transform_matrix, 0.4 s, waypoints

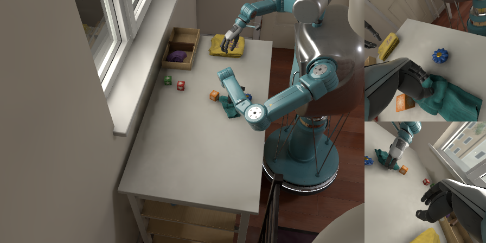R 465 -224 114, 14 11 -98, 76 63 18, 26, tips 15 26 124, 21 67 125, 4 68 126. L 451 53 18, 6 22 -97, 23 95 23, 19, tips 16 -29 124, 21 -63 126, 4 -63 126. Base. Camera 496 1369 1423, 10 -63 -77, -99 -9 -6
right matrix: -0.638 0.758 0.137 0.465 0.770 0.628 0.112 -0.224 -0.001 0.177 -0.984 0.114; gripper: 0.026; thumb: 0.015 0.026 0.124; index: 0.021 0.067 0.125; middle: 0.004 0.068 0.126
left matrix: -0.972 0.229 0.058 0.451 0.236 0.947 0.218 0.053 -0.005 0.225 -0.974 0.018; gripper: 0.019; thumb: 0.016 -0.029 0.124; index: 0.021 -0.063 0.126; middle: 0.004 -0.063 0.126
base: 0.000 0.000 0.000

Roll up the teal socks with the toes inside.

right matrix: -0.638 0.758 0.136 0.465 0.770 0.628 0.112 -0.224 -0.001 0.176 -0.984 0.114; middle: 0.004 0.067 0.126
left matrix: -0.973 0.226 0.054 0.453 0.233 0.947 0.220 0.061 -0.001 0.226 -0.974 0.012; gripper: 0.007; thumb: 0.015 -0.034 0.125; index: 0.021 -0.055 0.126; middle: 0.004 -0.054 0.125
